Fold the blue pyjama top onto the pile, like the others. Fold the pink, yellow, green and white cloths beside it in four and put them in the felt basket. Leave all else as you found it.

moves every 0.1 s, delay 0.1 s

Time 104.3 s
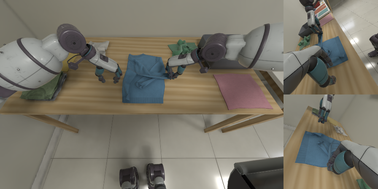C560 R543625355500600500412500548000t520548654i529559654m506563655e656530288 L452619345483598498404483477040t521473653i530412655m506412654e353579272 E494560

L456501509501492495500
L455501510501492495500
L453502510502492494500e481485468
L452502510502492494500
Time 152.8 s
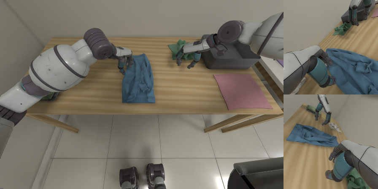C560 R564620375500600500412500548041t521527653i530588654m506589654e659531284 L474619369500600500455500411044t521474653i530410655m506410654e368592283 E494560

L473500534500505500500
L475500536500505500500
L476501537500506500500
L478502538501506500500
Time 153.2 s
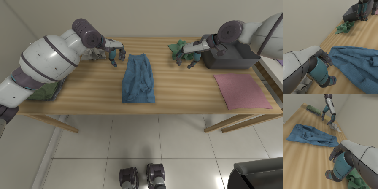C560 R564620375500600500412500548041t521527653i530588654m506589654e658531284 L461619384500600500448500415044t521474653i530410655m506410654e366588284 E494560

L479503540501505500500e506492513
L480505540500505500500
L485504534500505500500
L490503524501503500500
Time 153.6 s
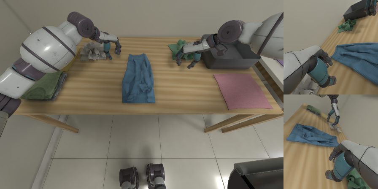C560 R564620375501600500412500548041t521527653i530588654m506589654e659531284 L452620401500600499440499420044t521474653i530410655m506410654e369584290 E494560

L495501512501501500500
L498501503
L500500500
hold
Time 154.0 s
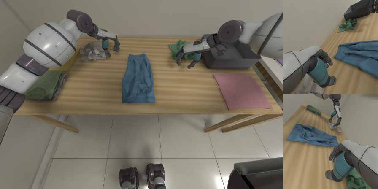C560 R564620375500600500412500548041t521527653i530588654m506589654e659531284 L449621407500600499438500422044t521474653i530410655m506410654e372584293 E494560

R499500502 Lt500499500i500501500m500501500
R494502506500498501500 L503502502501502500500t500498500m499500500
R488503511500497501500 L505503504501505499500t501492499i500505499m500502500
R481506518500495501500e485499525 L508506506500508498500t500499500i500501500m500500501
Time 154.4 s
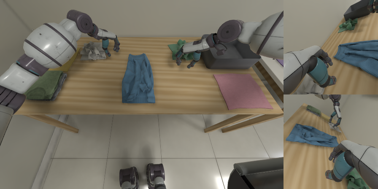C560 R563620376500600500412500547041t521527653i530588654m506589654e658531286 L450621408500600500437500422043t521474653i530411654m506410654e372584293 E494560

R475507523500493502500e479500533 L509507508500511498500t500494499i500504499m500502499
R472508525500493502500 L511507510501512498500t499503501i500498501m500501500
R473508525501493502500 L512507509501511498500
R473507525501493502500 L512505509501511498500
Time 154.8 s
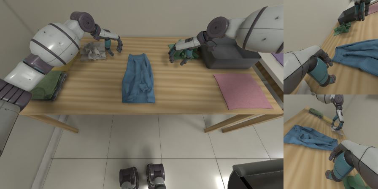C560 R553623385498600499408498539041t521527653i530588654m506589654e650531298 L454624410503600501426502432036t522469653i530414654m506412654e377585296 E494560

R473507525501493502500 L512507508501511499500
R472507526501493502500e473510529 L511507509501511499500
R473508525501493502500e472510528 L511507510501511498500
R473508525501493502500 L512506510501511498500
